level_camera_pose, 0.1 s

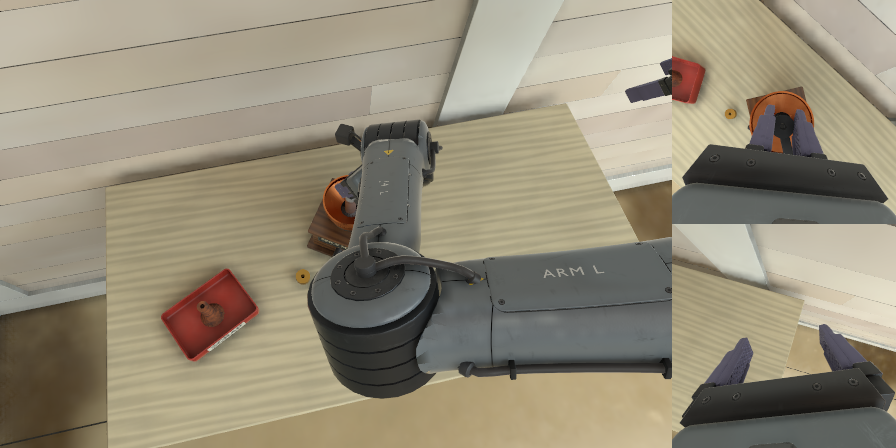R 619 690 611, -25 87 42, 79 -6 61, 94. L 24 741 409, -39 87 31, 70 6 71, 27. Base. Camera 955, 0 92 40, 100 0 0
R655672403475587542579494561094 L506685352461587531570506571027 B500500500

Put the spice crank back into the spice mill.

L506688352463587533571504571000
